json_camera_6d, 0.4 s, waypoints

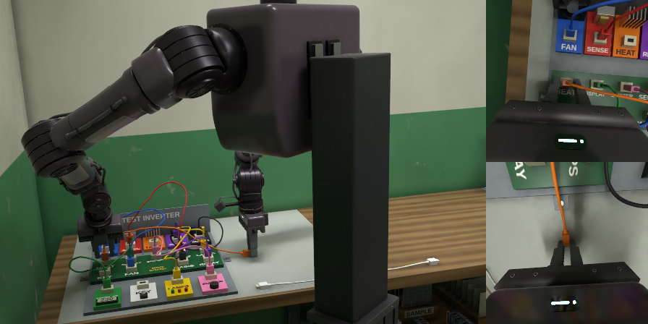R 27 252 1499, 4 97 23, -25 -22 94, 11. L -374 244 1440, -5 77 63, 98 -9 20, 28. Base. Camera 1442, -5 -97 -23
{"right": {"position": [0.027, 0.252, 1.499], "rotation": [-0.967, 0.098, -0.234, -0.251, -0.215, 0.944], "gripper": 0.011}, "left": {"position": [-0.374, 0.244, 1.440], "rotation": [-0.209, -0.629, 0.749, 0.976, -0.092, 0.196], "gripper": 0.028}, "base": [0.000, 0.000, 0.000]}

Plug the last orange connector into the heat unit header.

{"right": {"position": [0.003, 0.168, 1.471], "rotation": [-0.880, -0.331, -0.340, -0.294, -0.184, 0.938], "gripper": 0.000}, "left": {"position": [-0.362, 0.149, 1.378], "rotation": [-0.226, -0.631, 0.742, 0.973, -0.113, 0.200], "gripper": 0.034}, "base": [0.000, 0.000, 0.000]}
